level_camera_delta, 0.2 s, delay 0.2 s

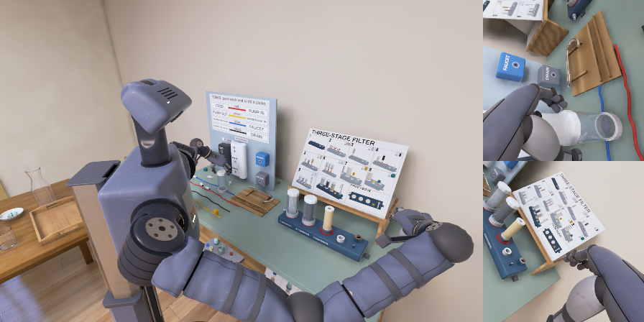R 426 482 516, 25 91 34, 12 -38 92, 96, tips 15 -12 123, 21 106 124, 4 106 125, -13 107 122, -28 104 102. L -135 618 1216, 10 92 39, -97 0 26, 68, tips 15 -5 125, 23 -88 126, 6 -88 125, -10 -40 66, -21 -39 59. Base. Camera 742, -1 41 91, 100 3 0

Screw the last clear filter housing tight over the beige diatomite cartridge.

R500500500 L500500500500500500466t500488500i500514500m500515500r500500500l500500499 B500500500
